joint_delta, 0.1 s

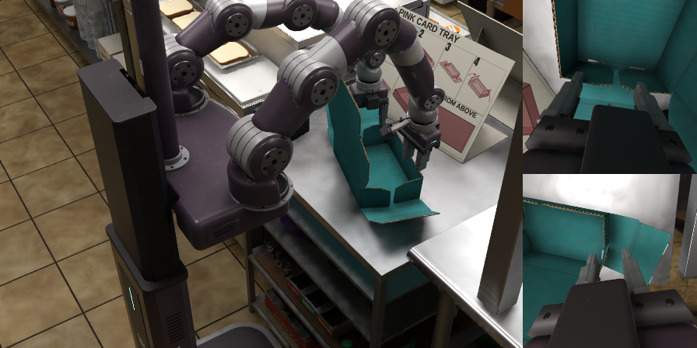R joints -1 45 5 100 19 26 -17, 501 -151 163, 8 14 -99, 2 -99 -14, 36. L joints -8 57 26 54 0 42 -101, 563 118 83, 1 0 -100, -94 33 -1, 77. Torso joints 811. Base. Camera -469 -1185 1287, 36 68 -64, 86 -50 -4

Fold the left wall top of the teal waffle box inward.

R536468516543546468556500 L500511498494501503499500 B500500500
